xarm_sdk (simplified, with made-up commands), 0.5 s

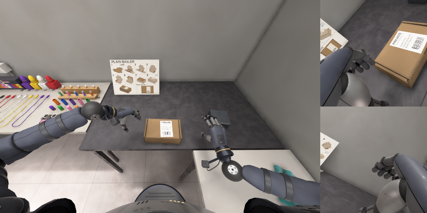R 437 -235 175, 81 17 -56, 57 -1 82, 76, tips 15 1 125, 21 92 126, 4 92 126, -13 93 122, -27 90 109. L 450 148 176, -8 -18 -98, -81 58 -4, 76, tips 15 -1 124, 21 -93 125, 4 -92 125, -13 -93 122, -27 -91 108. Base. Head 0 48. Camera 129 -1 673, 67 0 -74, 0 -100 0
right.set_servo_cartesian([437.0, -234.8, 175.4, 124.5, -6.0, 97.6])
right.set_gripper_position(676)
right.move_thumb(14.7, 1.0, 124.5)
right.move_index(20.7, 92.3, 125.8)
right.move_middle(3.5, 92.3, 125.5)
right.move_ring(-12.8, 92.9, 121.6)
right.move_little(-26.9, 90.4, 108.7)
left.set_servo_cartesian([449.8, 147.7, 176.0, -177.7, -11.0, -126.1])
left.set_gripper_position(677)
left.move_thumb(15.2, -1.1, 124.2)
left.move_index(21.1, -92.8, 124.9)
left.move_middle(3.9, -92.3, 124.9)
left.move_ring(-12.7, -92.5, 121.7)
left.move_little(-27.1, -91.5, 108.3)
base.move(0.0, 0.0, 0.0)
head.move(-0.1, 48.0)

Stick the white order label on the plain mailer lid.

right.set_servo_cartesian([436.8, -234.6, 175.3, 124.4, -5.9, 97.6])
right.move_thumb(14.9, 1.7, 124.4)
right.move_index(20.7, 92.5, 125.8)
right.move_middle(3.6, 92.5, 125.6)
right.move_ring(-12.7, 93.2, 122.0)
right.move_little(-28.1, 93.8, 107.4)
left.set_servo_cartesian([447.3, 195.5, 191.7, -175.3, -15.1, -117.1])
left.set_gripper_position(675)
left.move_thumb(15.4, -1.6, 123.9)
left.move_index(21.1, -93.1, 124.7)
left.move_middle(4.0, -92.1, 124.7)
left.move_ring(-12.7, -92.7, 121.7)
left.move_little(-27.7, -94.0, 107.3)
base.move(-0.1, 0.0, 0.0)
